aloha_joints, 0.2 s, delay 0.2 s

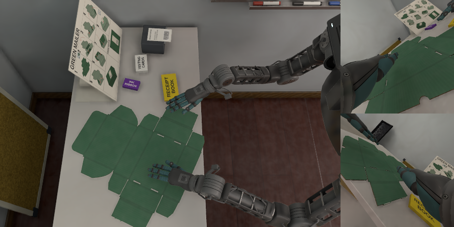R joints 11 13 -14 110 18 -63 -1, 581 -141 812, 26 11 -96, 90 34 28, 29, tips 54 104 74, 26 143 97, 4 154 102, -17 145 98. L joints 23 20 -18 94 28 -57 -1, 650 178 808, 25 -11 -96, -90 34 -28, 30, tips 55 -104 75, 27 -143 97, 5 -154 102, -18 -145 97. Torso joints 271. Base. Camera 662 544 2147, 0 -44 -90, -100 0 0
[0.403, 0.352, -0.318, 1.647, 0.496, -0.990, -0.011, 0.31, 0.055, -0.104, 0.075, 0.027, -0.143, 0.097, 0.005, -0.154, 0.102, -0.018, -0.145, 0.097, 0.194, 0.221, -0.244, 1.916, 0.317, -1.107, -0.018, 0.30, 0.054, 0.104, 0.074, 0.026, 0.143, 0.097, 0.004, 0.154, 0.102, -0.017, 0.145, 0.098, 0.271, 0.000, 0.000, 0.000]

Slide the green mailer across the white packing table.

[0.484, 0.364, -0.336, 1.432, 0.678, -0.820, -0.225, 0.31, 0.055, -0.104, 0.075, 0.027, -0.143, 0.097, 0.005, -0.154, 0.102, -0.018, -0.145, 0.097, 0.213, 0.228, -0.336, 1.827, 0.335, -0.953, -0.038, 0.31, 0.055, 0.104, 0.074, 0.026, 0.143, 0.097, 0.004, 0.154, 0.102, -0.017, 0.145, 0.098, 0.272, 0.000, 0.000, 0.000]
